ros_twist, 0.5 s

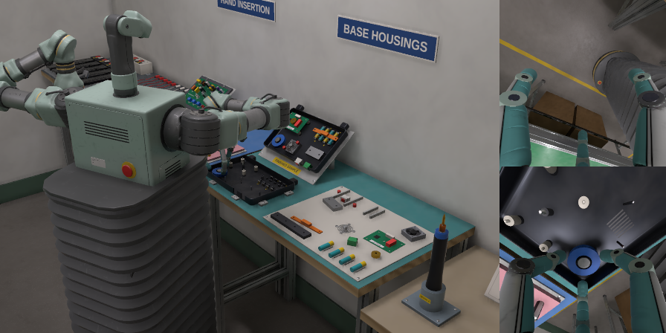R 487 17 816, 0 -1 -100, -98 18 0, 60, tips 0 -37 146, 33 19 146, -34 19 146. L 220 422 1041, 0 0 -100, 56 -83 0, 142, tips 0 82 147, 71 -41 147, -71 -41 147. Base. Camera -1076 -987 1711, 78 44 -44, 48 -88 -2

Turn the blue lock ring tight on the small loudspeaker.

right_twist: {linear: {x: -0.001, y: 0.001, z: 0.002}, angular: {x: 0.00, y: 0.00, z: 0.00}}
right_gripper: {position: 0.036}
right_thumb: {thumb_x: 0.000, thumb_y: 0.026, thumb_z: 0.000}
right_index: {index_x: -0.022, index_y: -0.012, index_z: 0.000}
right_middle: {middle_x: 0.024, middle_y: -0.014, middle_z: 0.000}
left_twist: {linear: {x: 0.000, y: 0.000, z: 0.000}, angular: {x: 0.00, y: 0.00, z: 0.00}}
left_gripper: {position: 0.142}
left_thumb: {thumb_x: 0.000, thumb_y: 0.000, thumb_z: 0.000}
left_index: {index_x: 0.000, index_y: 0.000, index_z: 0.000}
left_middle: {middle_x: 0.000, middle_y: 0.000, middle_z: 0.000}
cmd_vel: {linear: {x: 0.000, y: 0.000}, angular: {z: 0.000}}
